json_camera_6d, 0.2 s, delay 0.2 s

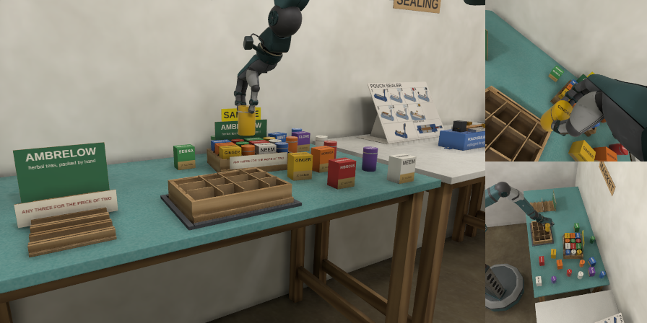R 9 -143 924, -10 98 19, -46 -21 86, 40, tips 15 19 124, 21 74 125, 4 74 125. Base. Camera 322, 0 -97 -25
{"arm": {"position": [0.009, -0.143, 0.924], "rotation": [-0.880, 0.003, -0.475, -0.465, -0.211, 0.860], "gripper": 0.040, "thumb": [0.015, 0.019, 0.124], "index": [0.021, 0.074, 0.125], "middle": [0.004, 0.074, 0.125]}, "base": [0.000, 0.000, 0.000]}

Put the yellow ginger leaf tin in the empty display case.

{"arm": {"position": [0.016, -0.105, 0.935], "rotation": [-0.881, 0.011, -0.473, -0.464, -0.208, 0.861], "gripper": 0.026, "thumb": [0.016, 0.027, 0.123], "index": [0.020, 0.068, 0.124], "middle": [0.004, 0.072, 0.125]}, "base": [0.000, 0.000, 0.000]}
